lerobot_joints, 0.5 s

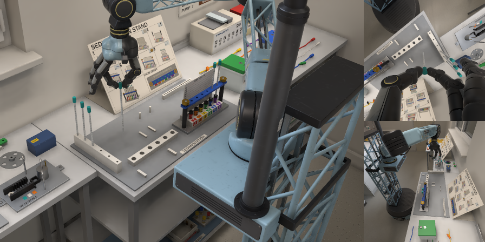R joints 56 68 100 122 -66 86 15, 564 58 1089, 0 1 -100, 60 80 1, 7, tips 0 -15 175, 30 94 177, 0 15 177, -30 94 177. Torso joints 543. Camera -419 969 1952, 49 -63 -60, -76 -65 6
{"j1.pos": 55.8, "j2.pos": 67.9, "j3.pos": 100.0, "j4.pos": 122.3, "j5.pos": -65.6, "j6.pos": 85.7, "j7.pos": 14.6, "grip.pos": 4, "thumb_x.pos": 0.0, "thumb_y.pos": -15.2, "thumb_z.pos": 175.1, "index_x.pos": 30.3, "index_y.pos": 94.3, "index_z.pos": 176.7, "middle_x.pos": 0.0, "middle_y.pos": 14.9, "middle_z.pos": 177.2, "ring_x.pos": -30.3, "ring_y.pos": 94.4, "ring_z.pos": 176.6, "t1.pos": 543.4}

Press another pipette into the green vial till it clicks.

{"j1.pos": 70.9, "j2.pos": 66.9, "j3.pos": 106.8, "j4.pos": 122.2, "j5.pos": -61.1, "j6.pos": 90.5, "j7.pos": 11.4, "grip.pos": 0, "thumb_x.pos": 0.0, "thumb_y.pos": -5.0, "thumb_z.pos": 170.9, "index_x.pos": 30.3, "index_y.pos": 94.2, "index_z.pos": 176.8, "middle_x.pos": 0.0, "middle_y.pos": -0.2, "middle_z.pos": 171.0, "ring_x.pos": -30.3, "ring_y.pos": 94.3, "ring_z.pos": 176.7, "t1.pos": 544.0}
